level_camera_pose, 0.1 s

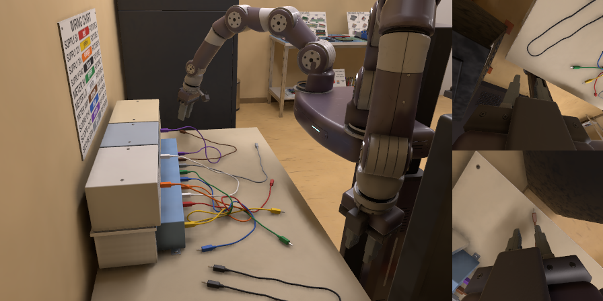R -174 521 1451, -26 96 13, 48 1 88, 30. L 265 458 540, 7 98 19, -55 -12 82, 32. Base. Camera 1415, 1 43 90, 100 -1 0
R456630613474596513548501588030 L566614385507598519445488582032 B500500500

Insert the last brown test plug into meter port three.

R455636619473595516552500586030
